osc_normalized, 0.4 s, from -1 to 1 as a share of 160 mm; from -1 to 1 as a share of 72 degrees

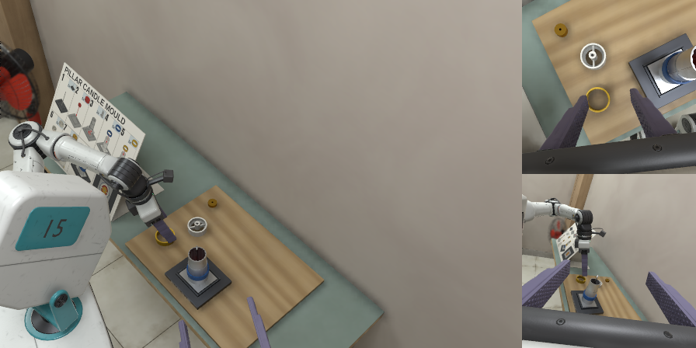R 345 -122 329, 24 97 -10, 95 -21 24, 128. L 385 288 103, 32 -2 -95, -6 -100 0, 70. Camera 126 -575 1291, 36 57 -74, 88 -47 6

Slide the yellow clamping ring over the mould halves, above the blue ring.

[0.000, 0.000, 0.000, 0.000, 0.000, 0.000, -1.00, 0.026, 0.158, -0.208, 0.003, 0.011, 0.010, -0.10]
